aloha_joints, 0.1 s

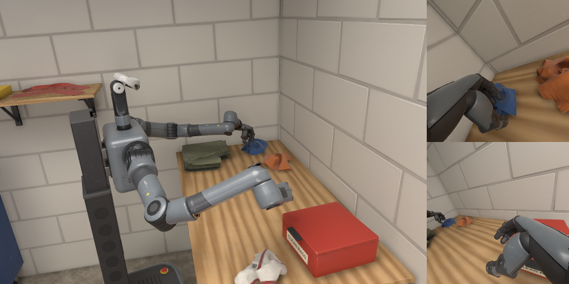R joints -6 73 38 80 120 -88 5, 456 -543 224, 0 77 -64, 100 0 1, 50, tips 17 13 123, 27 80 125, 6 80 124, -16 80 121. L joints 57 38 -47 76 23 -77 67, 762 211 105, 14 6 -99, -90 -40 -15, 34, tips 17 -21 124, 26 -72 125, 6 -72 125, -15 -72 121. Torso joints 567. Base. Camera -80 -1425 844, 33 87 -37, 92 -38 -6
[0.998, 0.655, -0.824, 1.330, 0.408, -1.345, 1.173, 0.35, 0.017, -0.021, 0.124, 0.026, -0.072, 0.125, 0.006, -0.072, 0.125, -0.015, -0.072, 0.121, -0.110, 1.275, 0.659, 1.389, 2.086, -1.532, 0.092, 0.52, 0.017, 0.013, 0.123, 0.027, 0.080, 0.125, 0.006, 0.080, 0.124, -0.016, 0.080, 0.121, 0.567, 0.000, 0.000, 0.000]

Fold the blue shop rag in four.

[1.021, 0.619, -0.837, 1.207, 0.432, -1.261, 1.129, 0.35, 0.017, -0.021, 0.124, 0.026, -0.072, 0.125, 0.006, -0.072, 0.125, -0.015, -0.072, 0.121, -0.110, 1.276, 0.659, 1.388, 2.086, -1.533, 0.092, 0.52, 0.017, 0.013, 0.123, 0.026, 0.080, 0.125, 0.006, 0.080, 0.124, -0.015, 0.081, 0.121, 0.567, 0.000, 0.000, 0.000]
